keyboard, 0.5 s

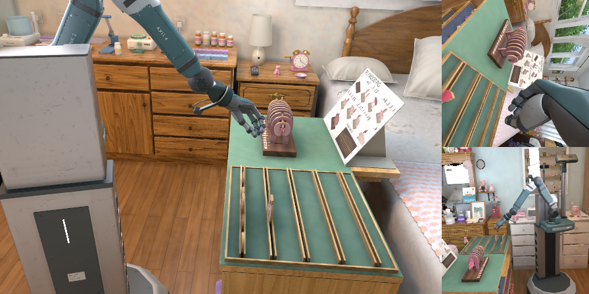R 126 492 986, 53 72 -45, 64 1 77, 8, tips 15 35 125, 21 58 125, 4 59 125. Base. Camera 706, 2 49 87, 100 -3 0

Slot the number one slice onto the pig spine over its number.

> s1 B 155 -24 -18.0
